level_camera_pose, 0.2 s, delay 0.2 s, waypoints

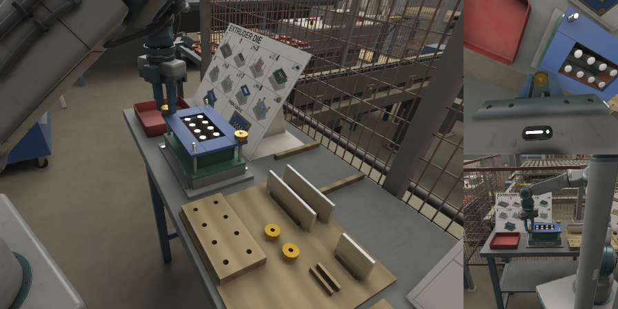R -156 308 641, 0 100 0, 85 0 -52, 29. Base. Camera 427, 2 57 82, 100 -3 0
R461577410500600500585500448029 B500500500

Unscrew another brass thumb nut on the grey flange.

R461577410500600500536500407041
